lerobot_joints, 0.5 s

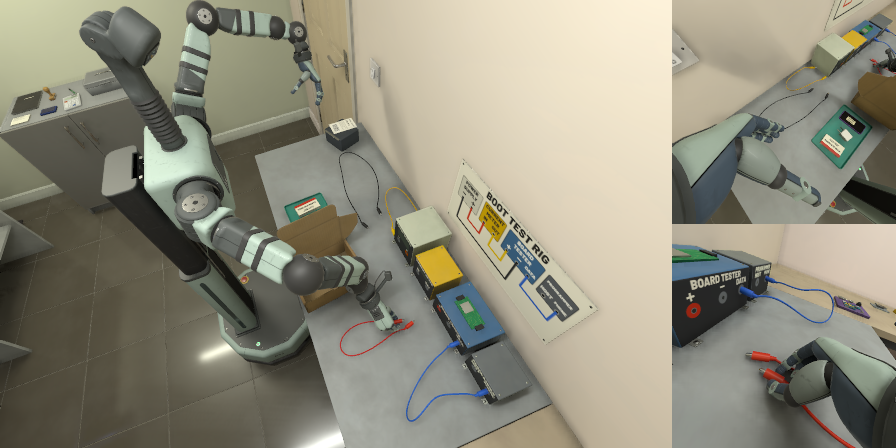R joints 84 54 46 85 47 45 53, 478 -501 11, 50 -6 -86, -14 -99 -2, 3, tips 14 29 103, 14 51 104, 5 37 60, -8 34 53. L joints 150 28 0 88 -8 -66 -1, 473 249 372, -61 -42 -67, -79 23 57, 81, tips 13 10 103, 18 -89 104, 3 -89 105, -11 -90 102. Torso joints 807. Base. Camera 273 -797 1034, 13 58 -81, 93 -34 -10
{"right_j1.pos": 83.8, "right_j2.pos": 54.4, "right_j3.pos": 46.3, "right_j4.pos": 84.8, "right_j5.pos": 47.0, "right_j6.pos": 45.0, "right_j7.pos": 53.4, "right_grip.pos": 3, "right_thumb_x.pos": 13.7, "right_thumb_y.pos": 28.6, "right_thumb_z.pos": 103.0, "right_index_x.pos": 13.9, "right_index_y.pos": 51.1, "right_index_z.pos": 103.6, "right_middle_x.pos": 5.4, "right_middle_y.pos": 36.7, "right_middle_z.pos": 60.4, "right_ring_x.pos": -7.9, "right_ring_y.pos": 34.1, "right_ring_z.pos": 52.9, "left_j1.pos": 150.3, "left_j2.pos": 27.5, "left_j3.pos": 0.2, "left_j4.pos": 88.1, "left_j5.pos": -8.5, "left_j6.pos": -66.1, "left_j7.pos": -0.5, "left_grip.pos": 100, "left_thumb_x.pos": 12.6, "left_thumb_y.pos": 10.3, "left_thumb_z.pos": 103.3, "left_index_x.pos": 17.7, "left_index_y.pos": -89.0, "left_index_z.pos": 104.3, "left_middle_x.pos": 3.3, "left_middle_y.pos": -89.5, "left_middle_z.pos": 105.3, "left_ring_x.pos": -10.6, "left_ring_y.pos": -90.1, "left_ring_z.pos": 102.1, "t1.pos": 806.8, "forward.pos": 0.0, "left.pos": 0.0, "turn_left.pos": 0.0}

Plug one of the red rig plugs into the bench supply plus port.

{"right_j1.pos": 83.6, "right_j2.pos": 54.2, "right_j3.pos": 46.2, "right_j4.pos": 84.5, "right_j5.pos": 46.7, "right_j6.pos": 45.0, "right_j7.pos": 53.4, "right_grip.pos": 4, "right_thumb_x.pos": 13.3, "right_thumb_y.pos": 28.3, "right_thumb_z.pos": 103.0, "right_index_x.pos": 13.6, "right_index_y.pos": 51.8, "right_index_z.pos": 103.9, "right_middle_x.pos": 5.5, "right_middle_y.pos": 36.8, "right_middle_z.pos": 55.6, "right_ring_x.pos": -8.6, "right_ring_y.pos": 35.1, "right_ring_z.pos": 49.3, "left_j1.pos": 150.3, "left_j2.pos": 27.5, "left_j3.pos": 0.2, "left_j4.pos": 88.1, "left_j5.pos": -8.5, "left_j6.pos": -66.1, "left_j7.pos": -0.5, "left_grip.pos": 100, "left_thumb_x.pos": 12.6, "left_thumb_y.pos": 10.3, "left_thumb_z.pos": 103.3, "left_index_x.pos": 17.7, "left_index_y.pos": -89.0, "left_index_z.pos": 104.3, "left_middle_x.pos": 3.3, "left_middle_y.pos": -89.5, "left_middle_z.pos": 105.3, "left_ring_x.pos": -10.6, "left_ring_y.pos": -90.1, "left_ring_z.pos": 102.1, "t1.pos": 806.9, "forward.pos": 0.0, "left.pos": 0.1, "turn_left.pos": 0.0}
